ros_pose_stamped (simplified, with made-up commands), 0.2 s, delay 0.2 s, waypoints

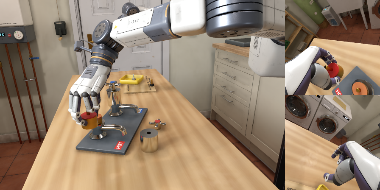R 760 -75 182, 2 3 -100, 98 21 3, 30, tips 15 15 124, 15 78 125, 6 44 74, -10 40 66, -21 39 60. L 617 463 114, 1 0 -100, -26 -97 0, 34, tips 14 -20 124, 24 -69 126, 6 -70 125, -10 -41 56, -22 -41 51. Base. Camera 340 941 368, 24 -91 -35, -97 -24 -4
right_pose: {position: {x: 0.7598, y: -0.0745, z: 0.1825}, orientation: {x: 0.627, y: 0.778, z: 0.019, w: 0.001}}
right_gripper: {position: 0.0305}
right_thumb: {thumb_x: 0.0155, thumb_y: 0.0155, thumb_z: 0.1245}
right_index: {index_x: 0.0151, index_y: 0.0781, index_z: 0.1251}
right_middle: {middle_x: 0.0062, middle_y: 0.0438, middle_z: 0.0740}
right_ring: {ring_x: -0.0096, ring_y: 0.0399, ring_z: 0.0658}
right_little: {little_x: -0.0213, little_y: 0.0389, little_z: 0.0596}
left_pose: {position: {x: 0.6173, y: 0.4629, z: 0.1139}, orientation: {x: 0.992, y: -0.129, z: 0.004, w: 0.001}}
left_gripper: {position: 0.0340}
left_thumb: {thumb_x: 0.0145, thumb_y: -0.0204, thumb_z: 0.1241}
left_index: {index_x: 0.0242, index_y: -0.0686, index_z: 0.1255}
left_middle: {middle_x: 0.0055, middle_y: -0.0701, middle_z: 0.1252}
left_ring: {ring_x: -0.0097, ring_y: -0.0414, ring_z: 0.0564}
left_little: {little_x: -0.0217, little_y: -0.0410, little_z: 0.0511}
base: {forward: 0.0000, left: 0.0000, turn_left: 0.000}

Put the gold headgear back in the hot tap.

right_pose: {position: {x: 0.7594, y: -0.0743, z: 0.1824}, orientation: {x: 0.626, y: 0.779, z: 0.019, w: 0.001}}
right_thumb: {thumb_x: 0.0154, thumb_y: 0.0156, thumb_z: 0.1245}
right_index: {index_x: 0.0150, index_y: 0.0789, index_z: 0.1252}
right_middle: {middle_x: 0.0062, middle_y: 0.0440, middle_z: 0.0736}
right_ring: {ring_x: -0.0096, ring_y: 0.0399, ring_z: 0.0659}
right_little: {little_x: -0.0209, little_y: 0.0390, little_z: 0.0591}
left_pose: {position: {x: 0.6308, y: 0.4007, z: 0.1363}, orientation: {x: 0.989, y: 0.147, z: 0.002, w: 0.000}}
left_gripper: {position: 0.0196}
left_thumb: {thumb_x: 0.0160, thumb_y: -0.0412, thumb_z: 0.1191}
left_index: {index_x: 0.0227, index_y: -0.0589, index_z: 0.1231}
left_middle: {middle_x: 0.0059, middle_y: -0.0607, middle_z: 0.1221}
left_ring: {ring_x: -0.0107, ring_y: -0.0433, ring_z: 0.0555}
left_little: {little_x: -0.0215, little_y: -0.0415, little_z: 0.0511}
base: {forward: 0.0001, left: -0.0002, turn_left: 0.000}
